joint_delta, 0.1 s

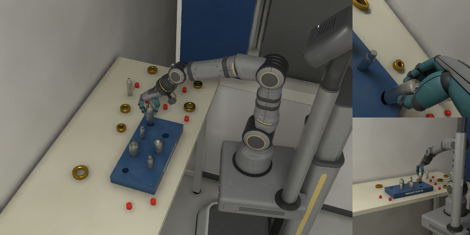R joints 14 -7 0 120 11 31 -18, 460 -66 100, 0 0 -100, 100 -7 0, 20, tips 12 22 105, 20 54 105, 4 55 106. Torso joints 415. Base. Camera 254 1010 1118, 7 -72 -69, -99 -12 2

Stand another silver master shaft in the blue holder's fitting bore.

R504493522511445484547485t501520494i499491497m500489496
